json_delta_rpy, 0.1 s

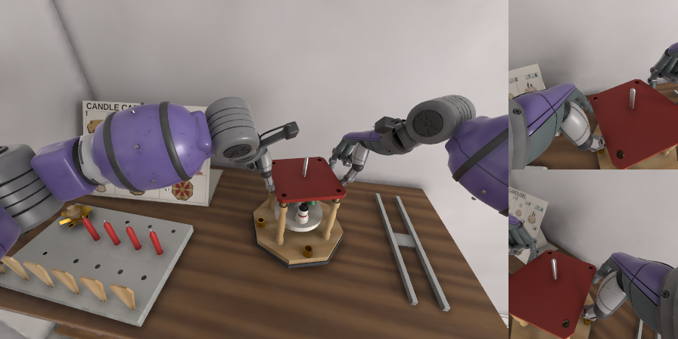R 632 -115 990, -9 33 -94, 96 27 1, 32, tips 15 14 124, 15 79 125, 6 43 74, -10 40 66. L 589 44 989, 9 -31 -95, -96 -26 -1, 32, tips 15 -14 124, 15 -79 125, 6 -44 74, -10 -40 66. Base. Head 9 36. Camera 177 14 1315, 80 12 -59, 15 -99 0

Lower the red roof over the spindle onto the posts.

{"right": {"grip": 0.32}, "left": {"grip": 0.32}}
